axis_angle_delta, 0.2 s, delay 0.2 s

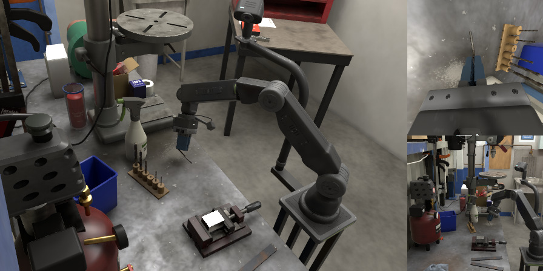R 302 -406 72, 37 43 -82, 73 42 54, 4. Camera 778 350 839, -47 -63 -62, -85 52 11

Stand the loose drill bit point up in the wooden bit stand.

position: 5.6 2.4 2.9; rotation: -0.59 -0.69 0.42 37.8; gripper: 0.0
